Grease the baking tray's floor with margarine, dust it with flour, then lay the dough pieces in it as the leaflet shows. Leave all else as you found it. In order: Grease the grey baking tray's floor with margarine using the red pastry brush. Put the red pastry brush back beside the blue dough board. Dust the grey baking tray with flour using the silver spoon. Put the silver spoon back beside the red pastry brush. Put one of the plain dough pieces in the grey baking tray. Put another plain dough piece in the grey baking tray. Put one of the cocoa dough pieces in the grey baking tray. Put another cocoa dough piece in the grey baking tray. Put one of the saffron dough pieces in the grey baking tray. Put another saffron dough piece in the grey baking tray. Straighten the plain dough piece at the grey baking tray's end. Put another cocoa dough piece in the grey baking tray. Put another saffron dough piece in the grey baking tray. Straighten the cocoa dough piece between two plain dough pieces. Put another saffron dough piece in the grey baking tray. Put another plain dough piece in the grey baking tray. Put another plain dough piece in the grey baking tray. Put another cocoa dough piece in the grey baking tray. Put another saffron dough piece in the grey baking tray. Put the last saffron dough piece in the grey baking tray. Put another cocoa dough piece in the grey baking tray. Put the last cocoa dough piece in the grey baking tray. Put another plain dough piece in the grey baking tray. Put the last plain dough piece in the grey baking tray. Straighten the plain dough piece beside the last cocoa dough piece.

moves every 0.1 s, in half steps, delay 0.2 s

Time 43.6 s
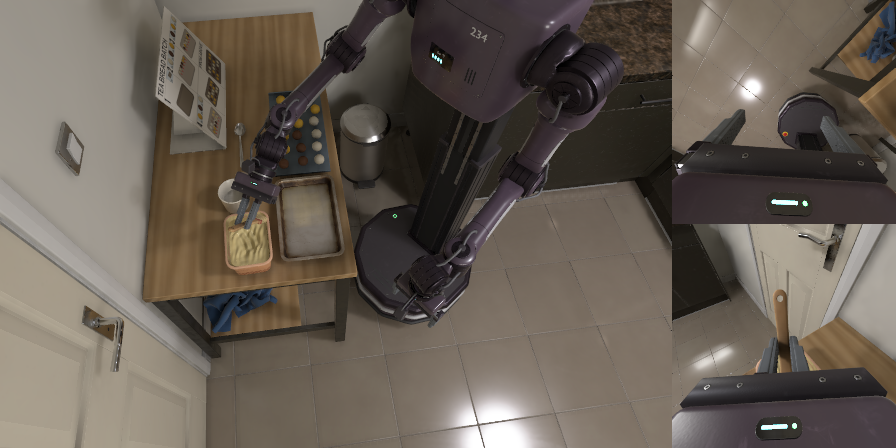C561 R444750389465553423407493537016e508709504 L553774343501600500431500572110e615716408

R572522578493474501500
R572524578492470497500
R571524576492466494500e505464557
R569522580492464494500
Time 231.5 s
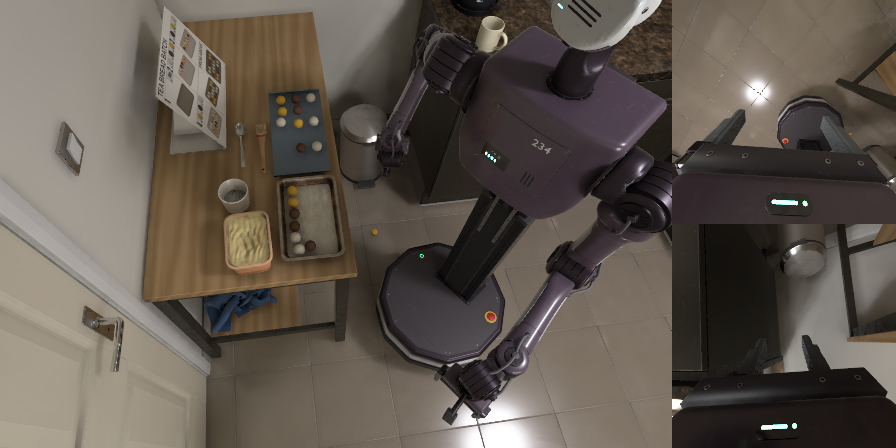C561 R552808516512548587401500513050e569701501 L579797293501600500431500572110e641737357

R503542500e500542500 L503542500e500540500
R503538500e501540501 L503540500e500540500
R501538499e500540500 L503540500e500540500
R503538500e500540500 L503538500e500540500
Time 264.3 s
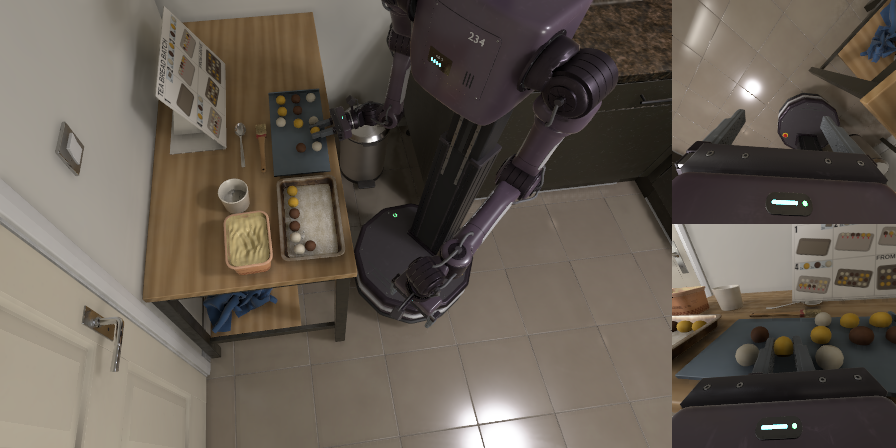C561 R479795505405514472472500596025e552710522 L552778343501600500431500573110e614720408

hold
hold
R503500500500500500514
hold
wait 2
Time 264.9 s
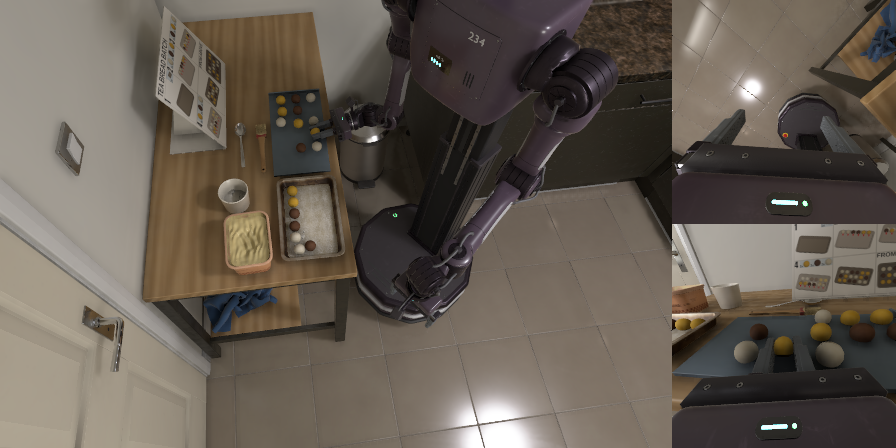C561 R480796505405514472472500596025e552711520 L552778343501600500431500573110e614720408

hold
hold
R501498501
hold
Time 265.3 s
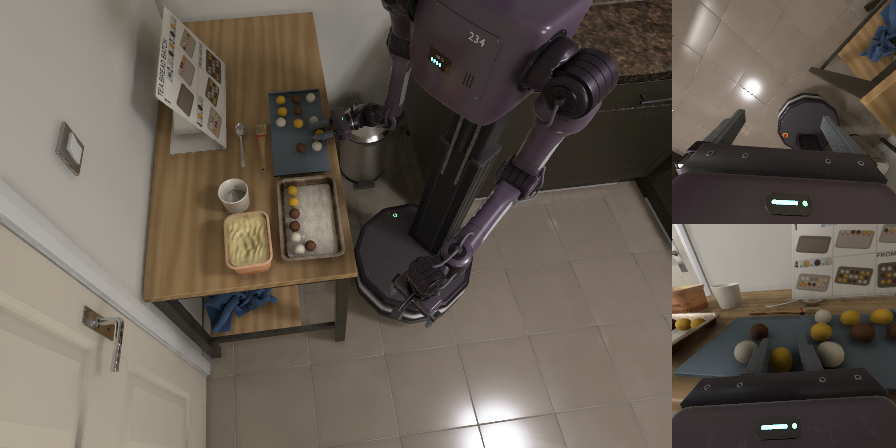C561 R480796505405514472472500596039e552711519 L552778343501600500431500573110e614720408

hold
hold
R500482500
R500464500
R503458503
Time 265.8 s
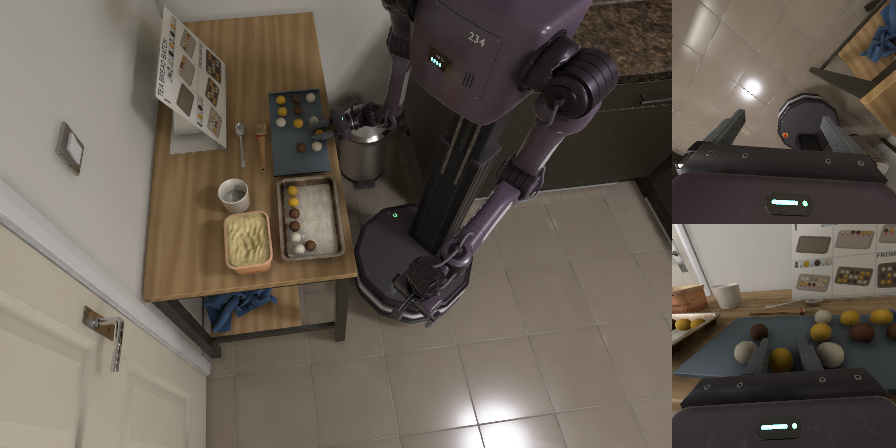C561 R479796505405514472472500596039e552711520 L552778343501600500431500573110e614720408

R501458501499500499505
R497456500495506488500
R493456495493510477500
R492470494490514471500
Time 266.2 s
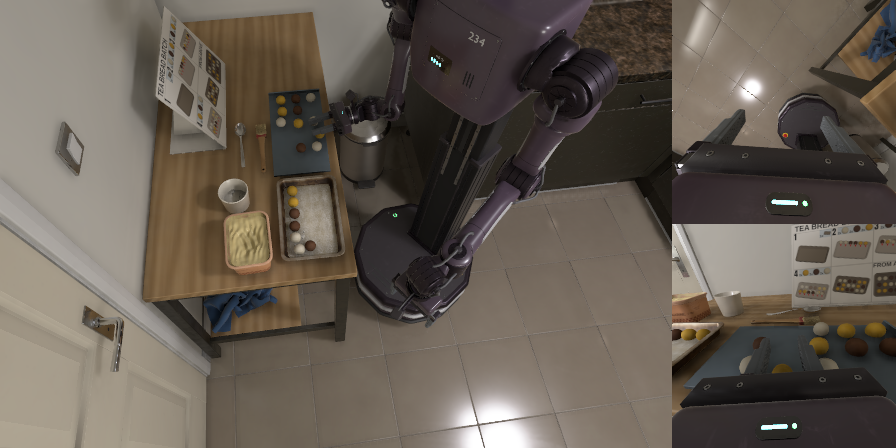C561 R479788506405515472472500596039e552704532 L552778344501600500431500573110e614720408

R492490494489516470500
R490500492489514470500
R492504491490514468500
R495504491492516467500
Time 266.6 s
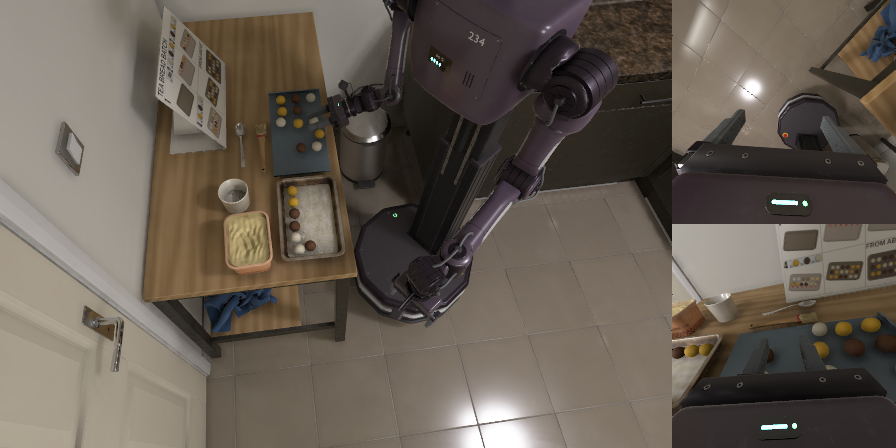C561 R477782505407532481484512598044e549691546 L552778344501600500431500573110e614720408

R498506491492516467500
R498506491490516468500
R496506490492516467500
R499506490495516467500
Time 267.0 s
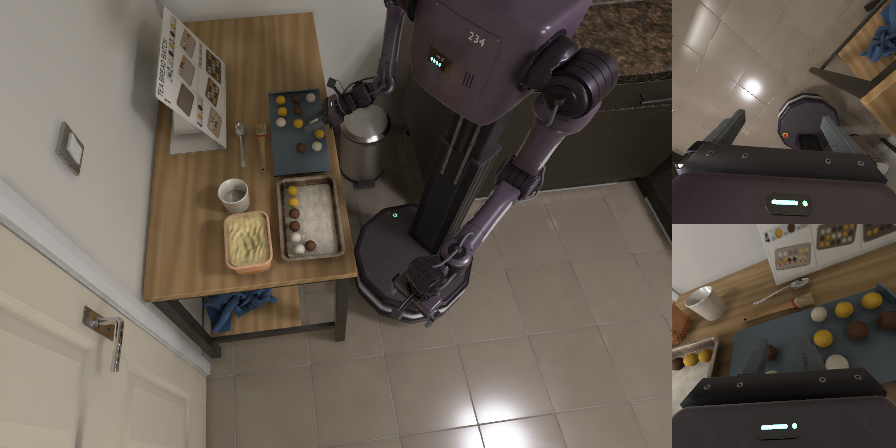C561 R476783503417554488499521598044e546685551 L552778343501600500431500573110e614720408

R501506489493516468500
R501508489492516467500
R501508489493516466500
R506504492493516466500
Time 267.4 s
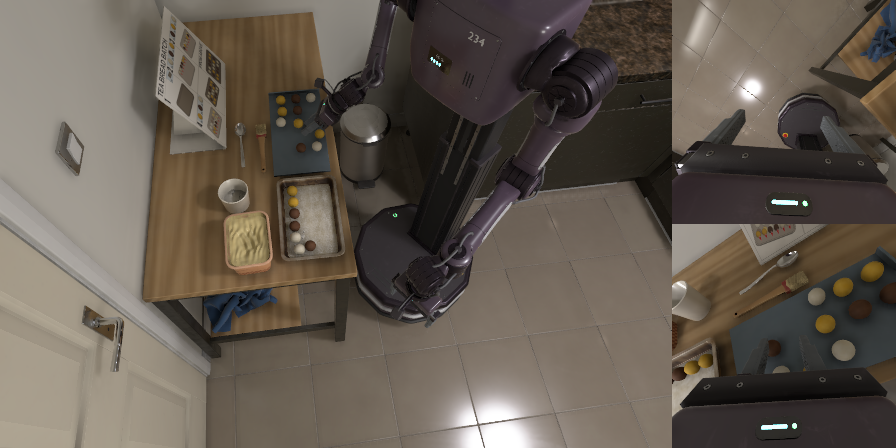C561 R475785500431572494518524595044e542681554 L552778343501600500431500573110e614720408

R510502493495516467500
R514500498495516467500
R517496504495516467500
R523492511496518466500
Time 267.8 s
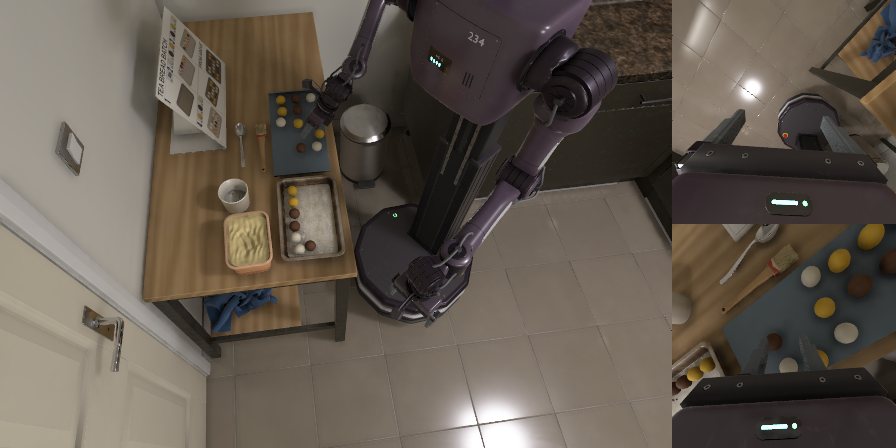C561 R475786498451587498535522591044e539678556 L552778343501600500431500573110e614720408

R529488514496518466500
R536484522498518467500
R540486526498518467500
R539504529499518469500
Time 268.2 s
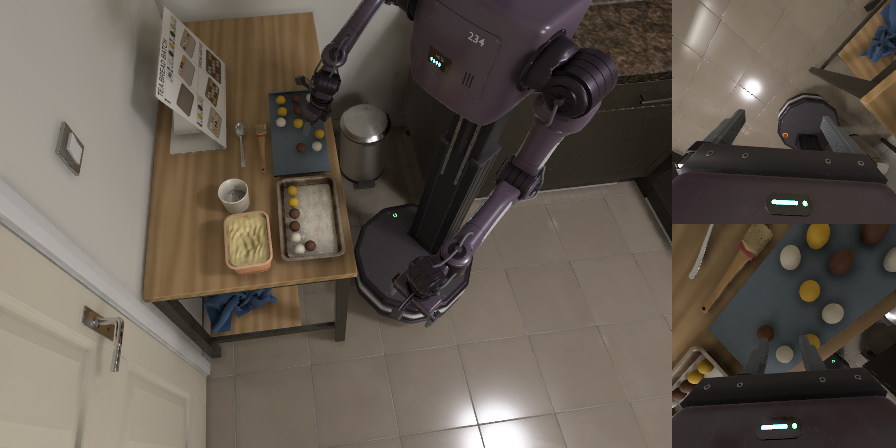C561 R480785500474597500552514584044e543681554 L552778344501600500431500573110e614720408

R537522526499516472500
R523518514500510482500
R510506505
hold
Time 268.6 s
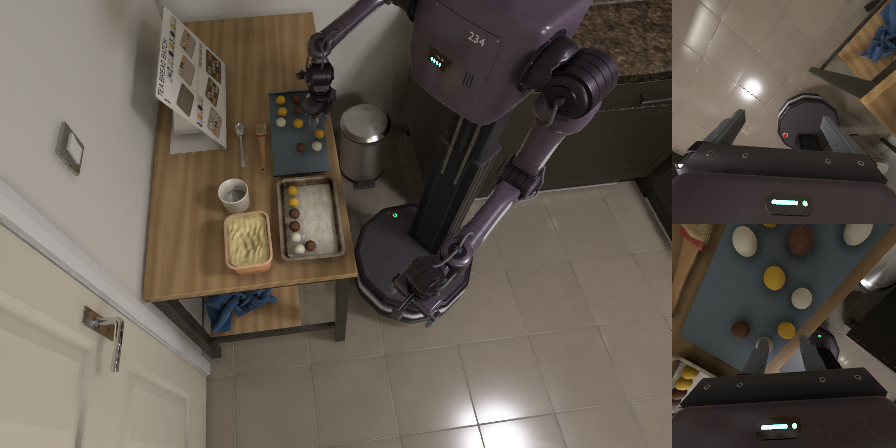C561 R487785506497600500565502576044e544686551 L552778344501600500431500573110e614720408

R504500499
R503506497
R497538497
R493568495e480524483
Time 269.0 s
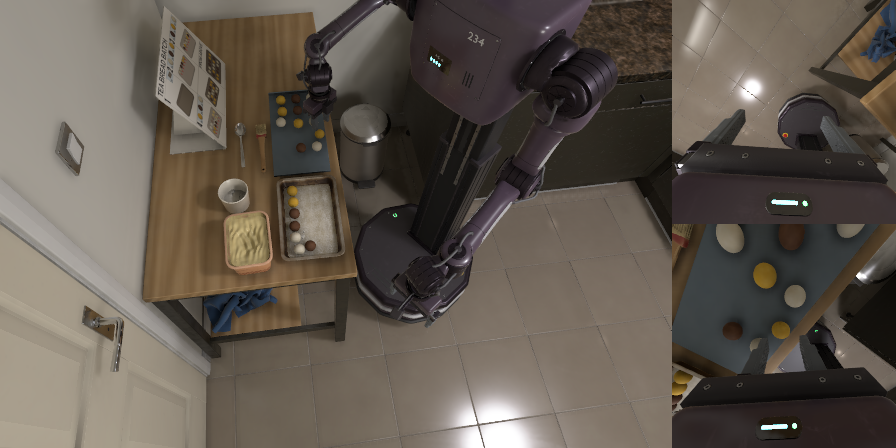C561 R488786507500600501566500575044e543687550 L552778344501600500431500573110e614720408

R495560497
R499534499
R503512500
hold
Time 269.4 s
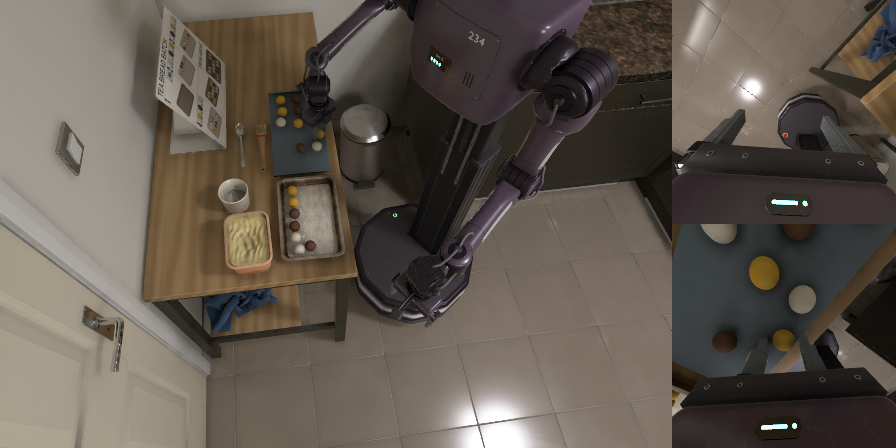C561 R487798506500600501566499575044e540691548 L552778344501600500431500573110e614720408

hold
R503500500500500500481
hold
hold
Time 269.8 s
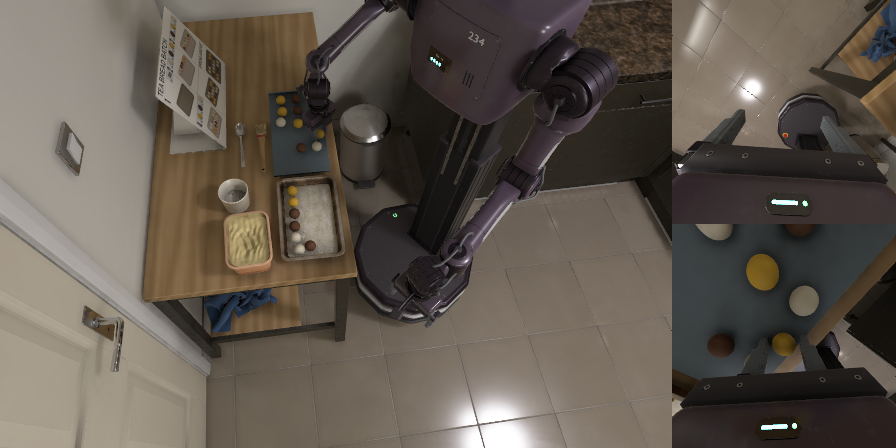C561 R487799506500600501566500575044e540691547 L552777344501600500431500573110e614720408

hold
hold
hold
hold
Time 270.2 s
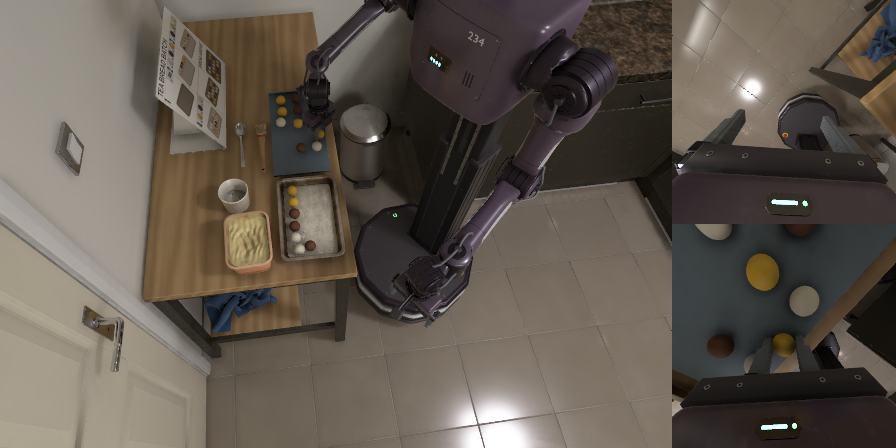C561 R487800506500600501566499575030e540692547 L552778344501600500431500573110e614720408

hold
hold
R503462500
R502430493499500501500
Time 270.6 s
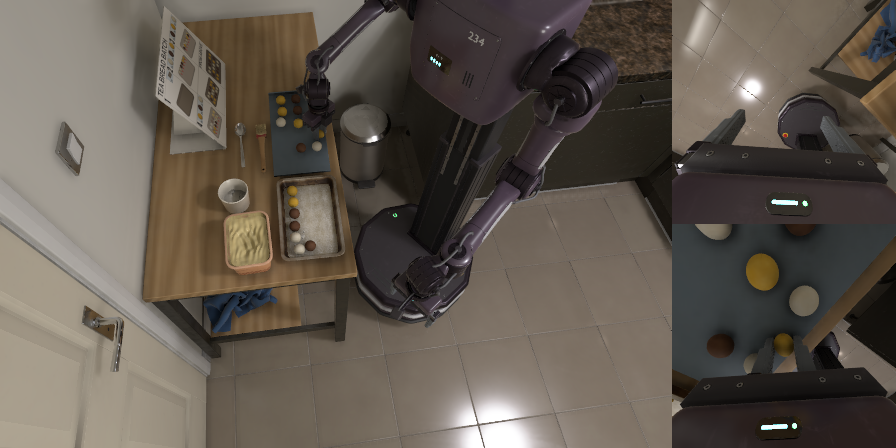C561 R487800506500600501566499575026e540692547 L552778344501600500431500573110e614720408

R502438460495498510500
R501460426493498519500
R500482404493500525500e513504496
R499498397493500525500e496512493
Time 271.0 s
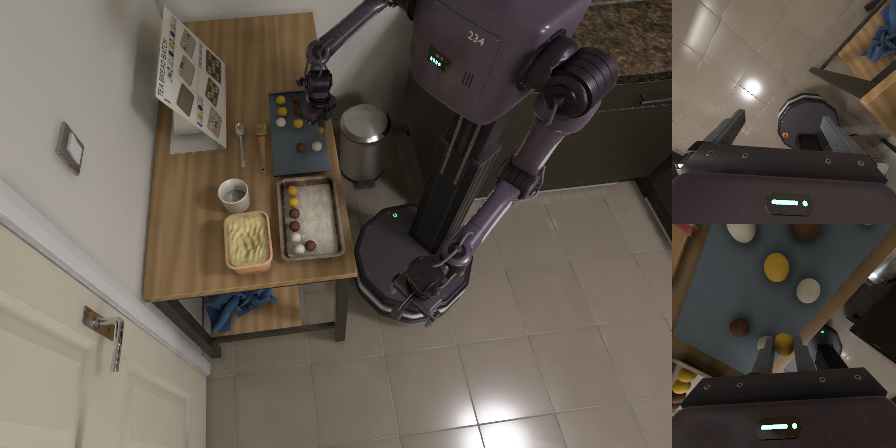C561 R487788500495600498565505576026e543689549 L552777344501600500431500573110e614720408

R497504395493500522500e481520488
R500506395496500520500e466528480
R500506398499500514500e455540468
R498504399502502509500e450550453
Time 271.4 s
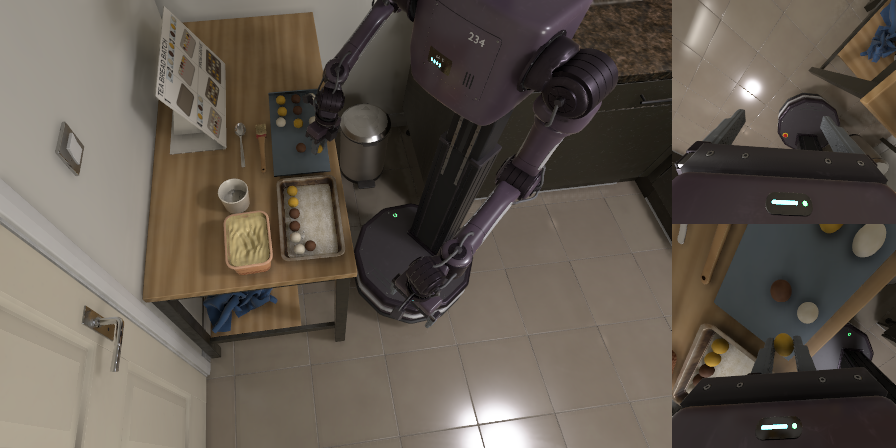C561 R486788477478597494563519575026e543692547 L552778343501600500431500573110e614720408

R498500399507504502500
R501498400510504496500
R500496398508504490500
R500492398505504488500
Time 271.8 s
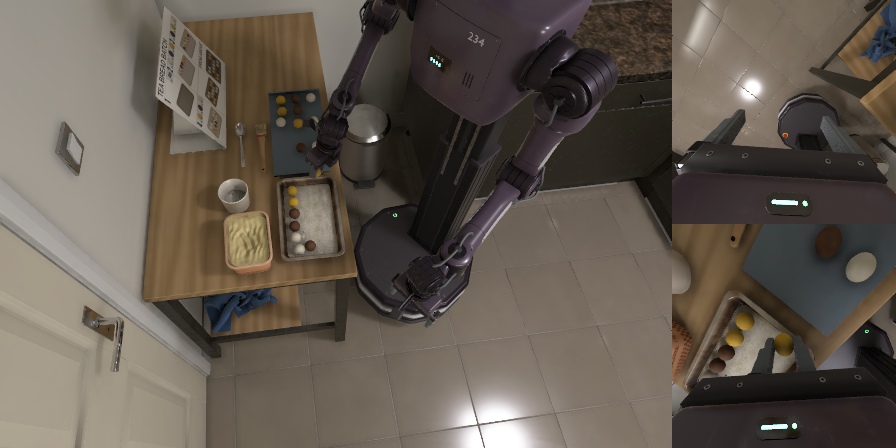C561 R486789455474597498564519575026e534703537 L552777344501600500431500573110e614720408

R501488400504502486500
R501486400502500485500
R500484398498500483500
R500486398497500481500
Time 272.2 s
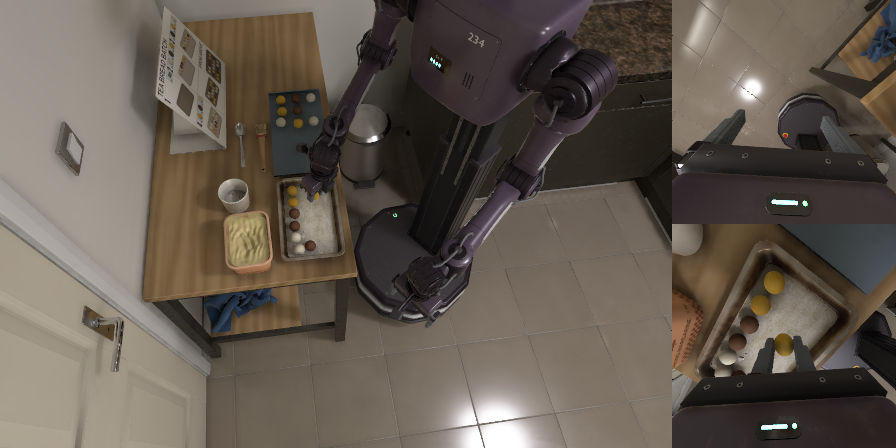C561 R485787432483599503567509574026e532715514 L552778343501600500431500573110e614720408

R499506406497498481500
R500524422497498484500
R501518456
R501504489
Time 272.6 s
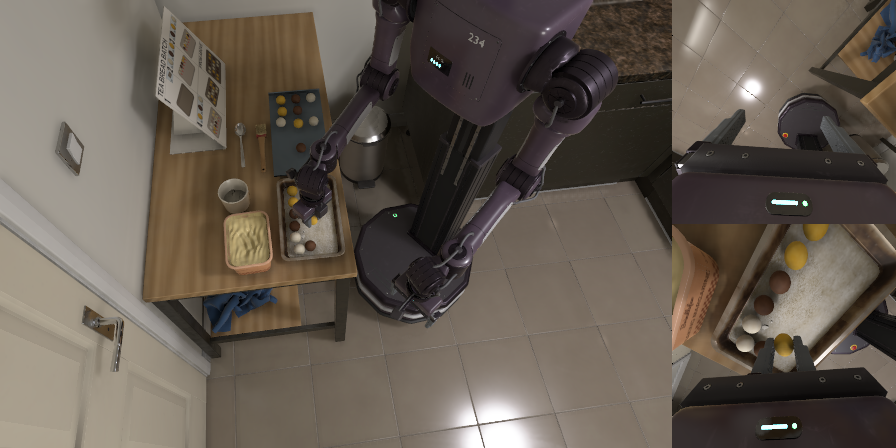C561 R485788410498600501567501574026e532720489 L552778343501600500431500573110e614720408

R501500504
R501498504497500500500
hold
R501500501500500500500
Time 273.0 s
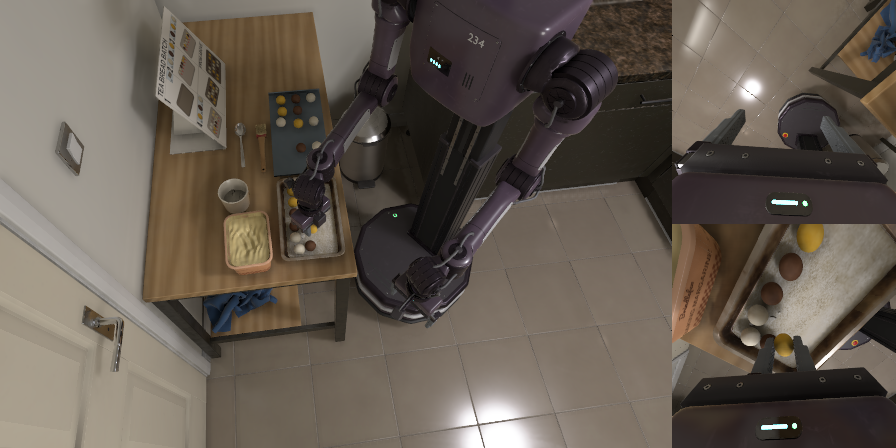C561 R485789407500600500567500574026e531719483 L552778343500600500431500573110e614720408

hold
hold
R500498503
hold
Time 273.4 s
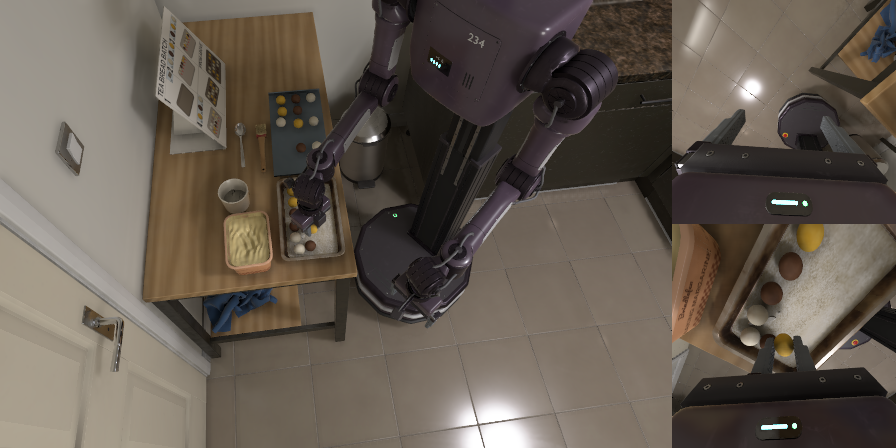C561 R485789406500600500567500574026e531719483 L552778343501600500431500573110e614720408

hold
hold
hold
hold
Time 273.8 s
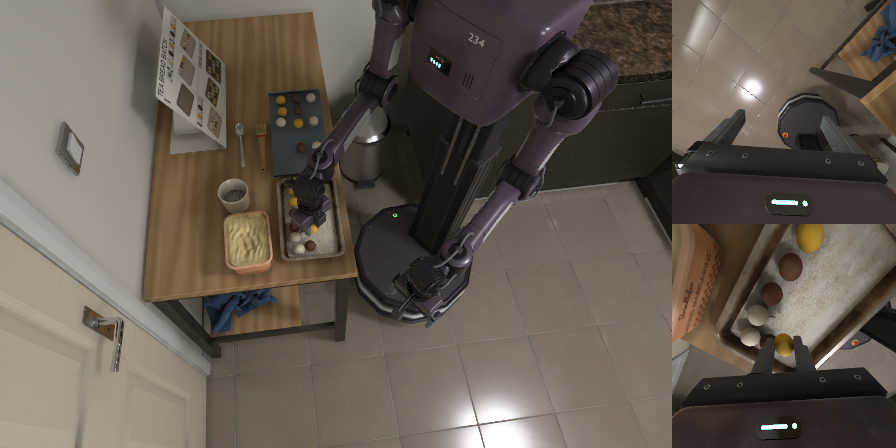C561 R485789407500600500567500574026e531720483 L552778343501600500431500573110e614720408

hold
hold
hold
hold
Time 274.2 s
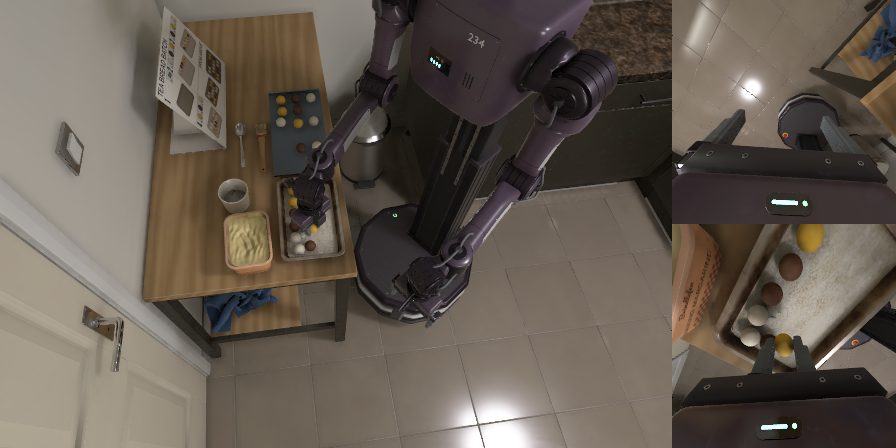C561 R485789407500600500567500574026e531720483 L552778343501600500431500573110e614720408

R495496545503488497500
R488494589506476495500
R487494606504470496500
R487498606501466499500
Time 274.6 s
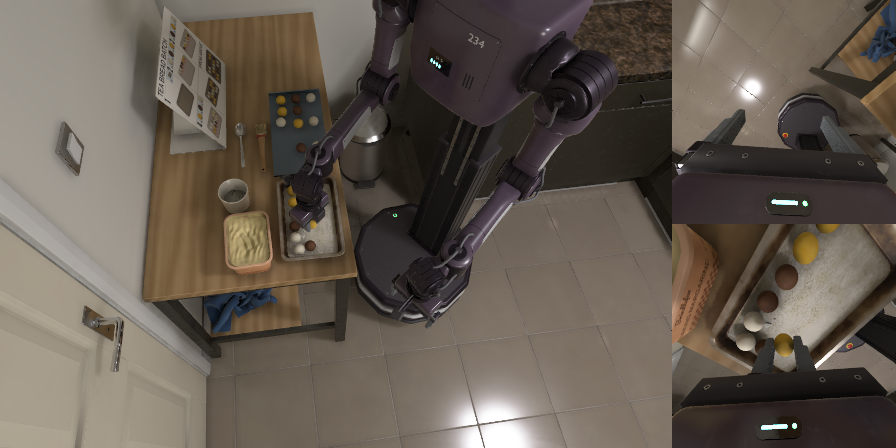C561 R484789413501600502562498578026e532720485 L552778343501600500431500573110e614720408

R485512594496468501500
R485526576494476503500
R492542545497486503500e488496532
R498552515
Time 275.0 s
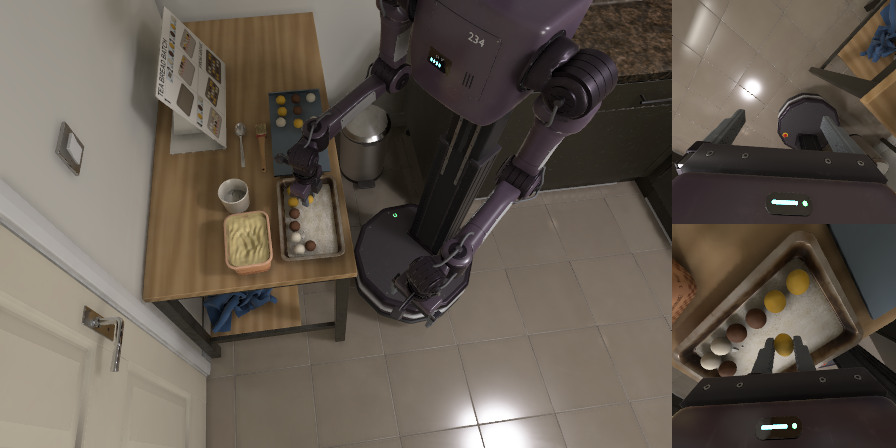C561 R480790435501600501542499591026e540719496 L552777344500600500431500573110e614720408

R500542500
R501524499500502500510
hold
R503500503
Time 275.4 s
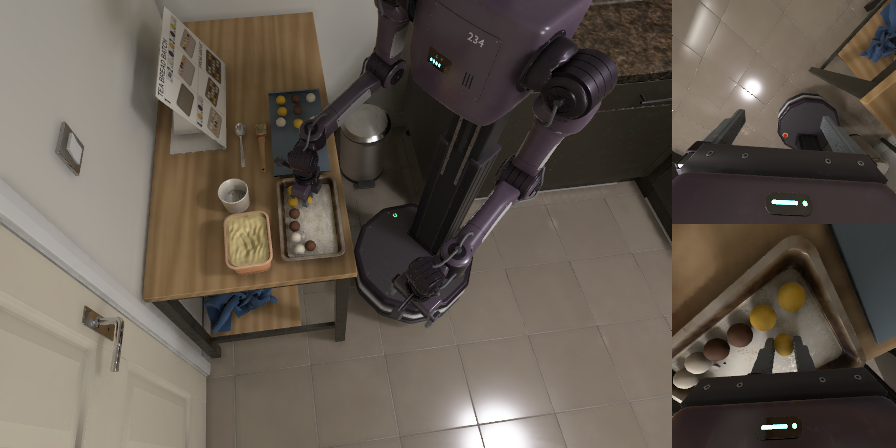C561 R479800438500600500538500592026e537719501 L552778343501600500431500573110e614720408

hold
hold
hold
hold
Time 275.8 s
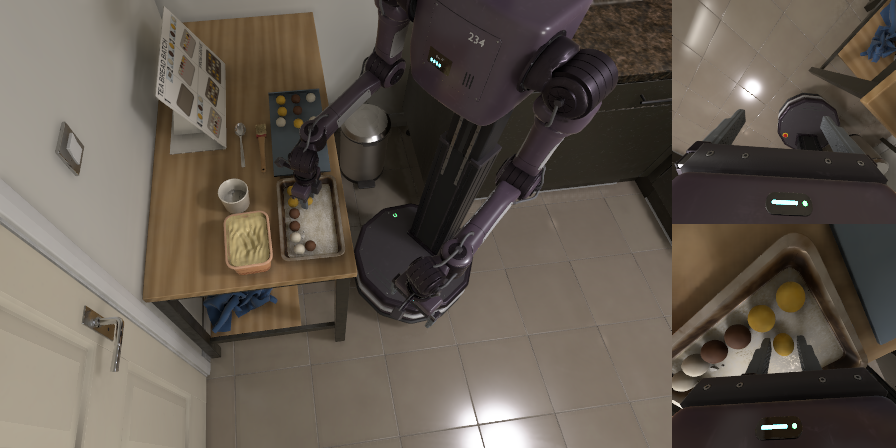C561 R480801438500600500539500592036e536719501 L552778343501600500431500573110e614720408

hold
hold
hold
hold
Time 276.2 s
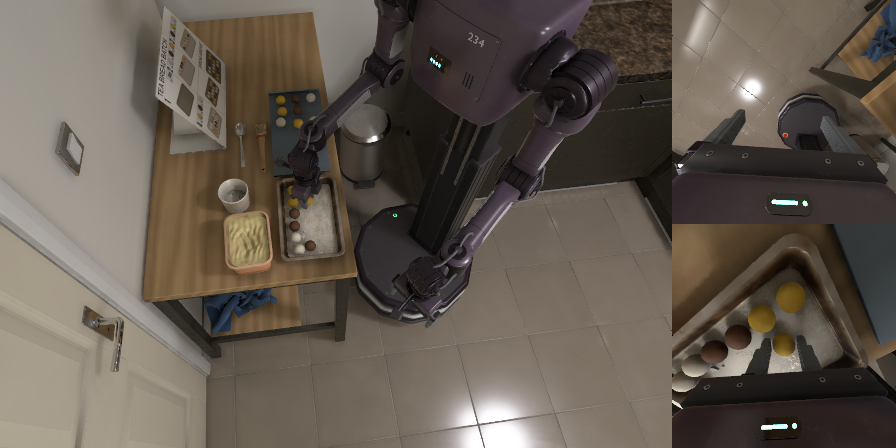C561 R480801438500600500539500592036e536719501 L552778343501600500431500573110e614720408

hold
hold
hold
R503462500
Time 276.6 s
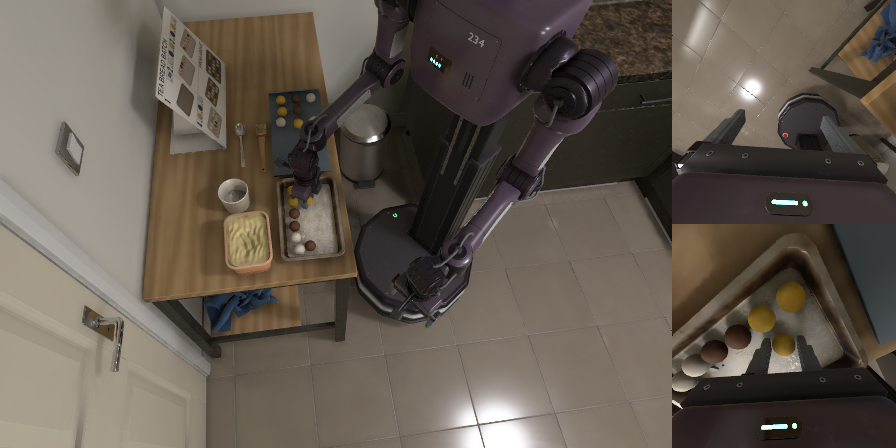C561 R480801438500600500539500592036e537719501 L552778343501600500431500573110e614720408

R503428497500496500500
R504432486500484500500
R504450475500472497503
R502470469499466496500
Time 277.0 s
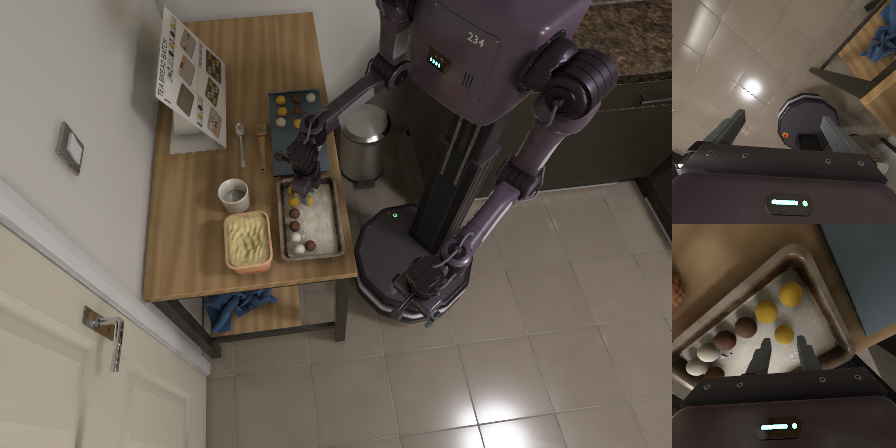C561 R480791438500600500536500593036e540719500 L552778343501600500431500573110e614720408

R500484467499464496500
R503492470500462497500
R503494473499462499503
R503496476499462499500
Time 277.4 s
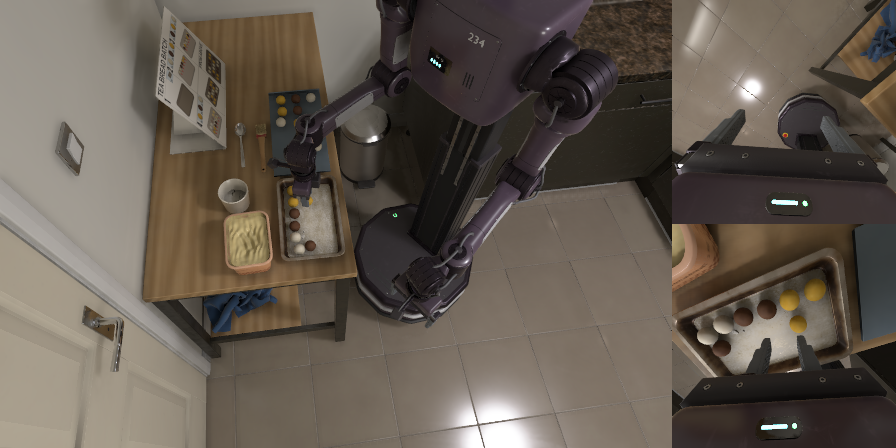C561 R480785430503600500511500599037e540720493 L552778343501600500431500573110e614720408

R503498476499462499500
R501498477497464497500
R500500479496464498500
R501502475497464500500
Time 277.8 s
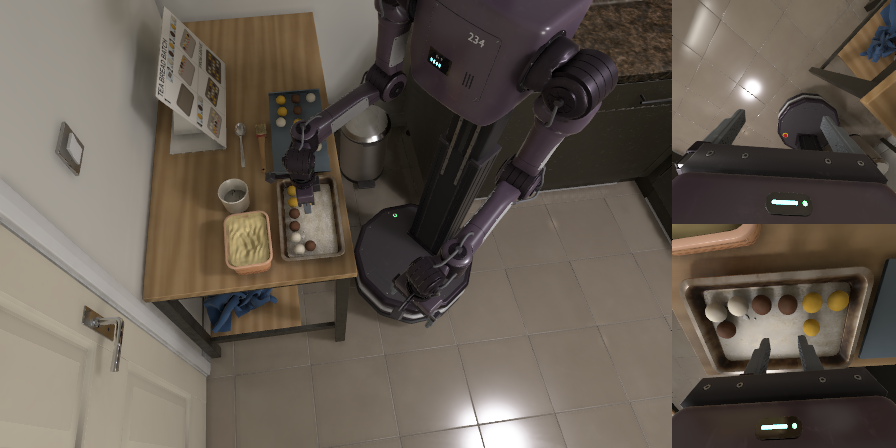C561 R480785425504600500481501598039e536720489 L552778343501600500431500573110e614720408

R502500472499464501500
R505498466499462501500
R507498456499462501500
R507498445498464504500
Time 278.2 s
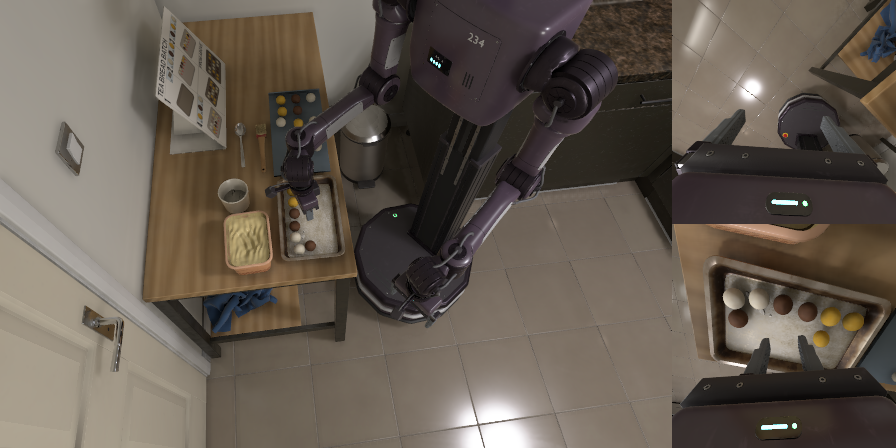C561 R480785418504600500454502589039e532720485 L552778343501600500431500573110e614720408

R511500437498464504500
R512512430498464504500
R512522430500470506500
R508516461501482504500e459484472
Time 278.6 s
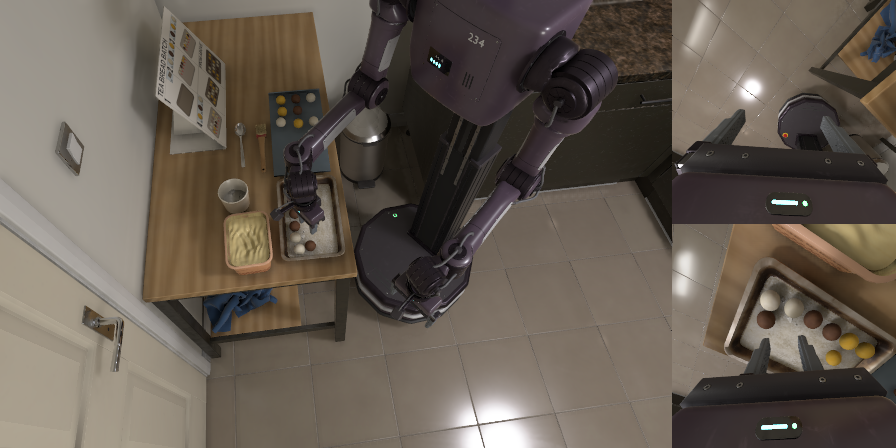C561 R482786405502600500431502572039e524718480 L552778343501600500431500573110e614720408

hold
hold
hold
R500498503
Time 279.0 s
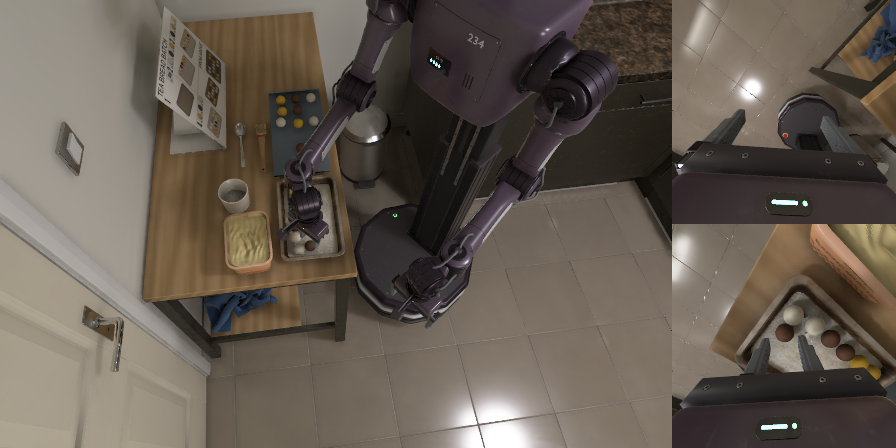C561 R483789398500600501423499564039e516716475 L552778343501600500431500573110e614720408

hold
R497498500
hold
R500498503
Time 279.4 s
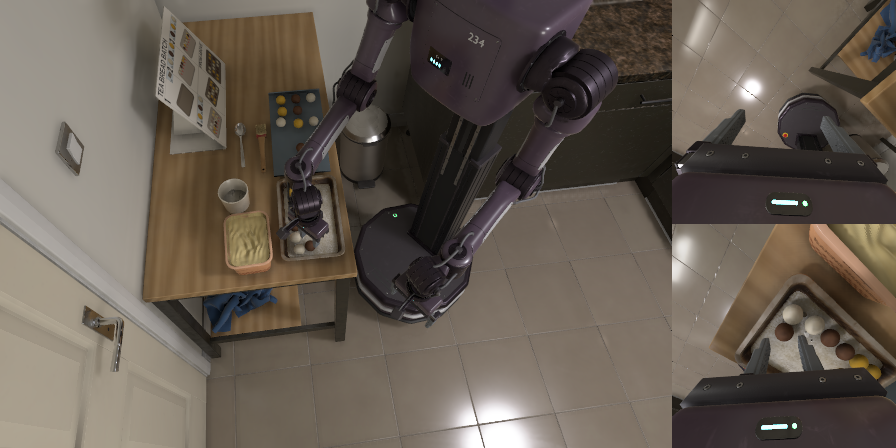C561 R483789398500600500423499564039e516716475 L552778343501600500431500573110e614720408

hold
hold
hold
hold
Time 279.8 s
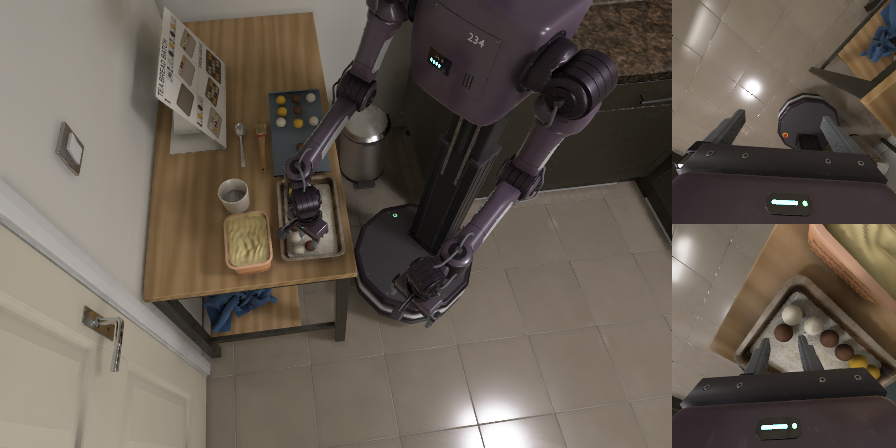C561 R483789398500600500423499564039e516716475 L552778343501600500431500573110e614720408

hold
hold
R504534502
R505566503
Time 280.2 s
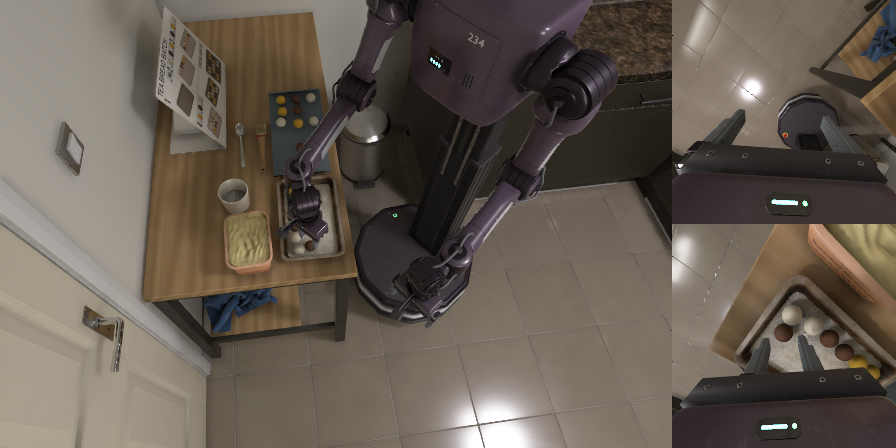C561 R483789398500600500423499564039e516716475 L552778343501600500431500573110e614720408

R501558504
R500532503
R501512501
R503502503
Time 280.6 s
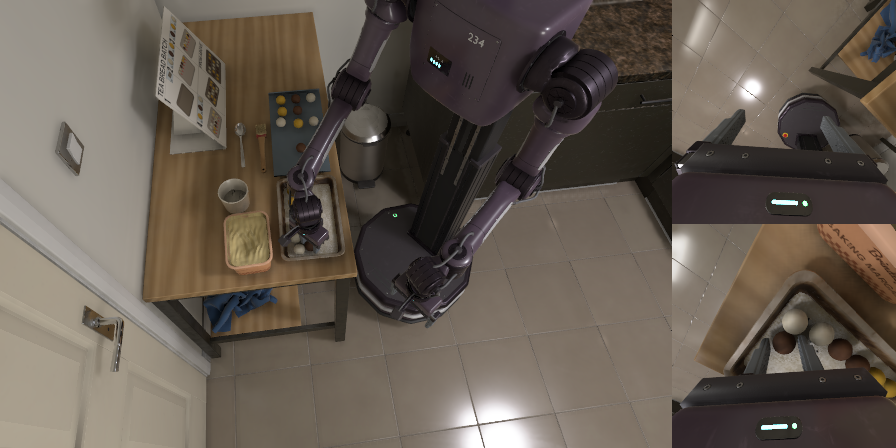C561 R483800398500600501423499564039e512714474 L552778343501600500431500573110e614720408

hold
R501498501499500499486
hold
hold
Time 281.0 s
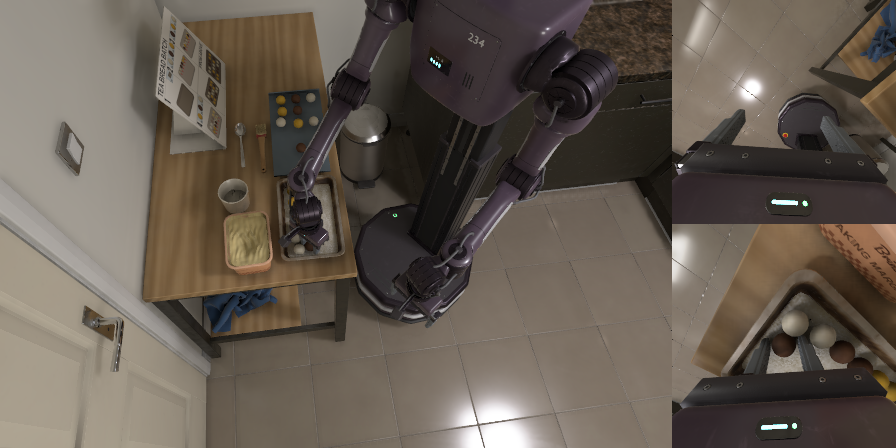C561 R483801398500600500423500564039e512714474 L552778343500600500431500573110e614720408

hold
hold
hold
hold
